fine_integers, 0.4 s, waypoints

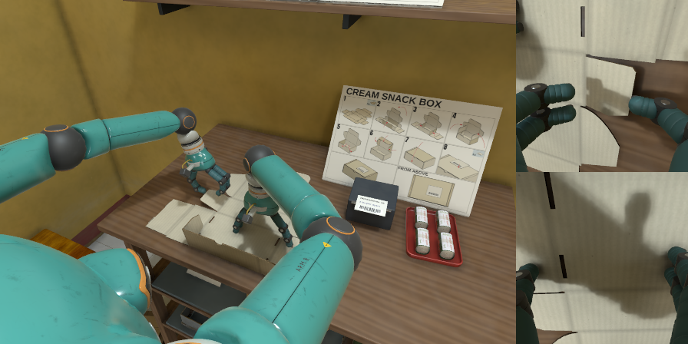R 540 -58 16, -1 0 -100, 0 100 0, 126, tips 0 -76 145, 12 74 146, -12 74 146. L 615 137 37, -2 -27 -96, 2 96 -27, 49, tips 0 34 132, 12 -32 130, -12 -32 130. Base. Camera -14 -330 676, 72 36 -59, 42 -91 -4
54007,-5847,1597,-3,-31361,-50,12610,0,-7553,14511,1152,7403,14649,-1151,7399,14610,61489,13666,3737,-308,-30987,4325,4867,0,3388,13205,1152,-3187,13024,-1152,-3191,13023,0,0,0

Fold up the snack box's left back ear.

53765,-5970,420,38,-31278,289,11722,0,-6999,14763,1152,7086,14778,-1152,6926,14869,61496,14522,1779,-281,-30842,4481,4544,0,3068,13161,1152,-3203,13000,-1152,-3204,13100,-1,10,4
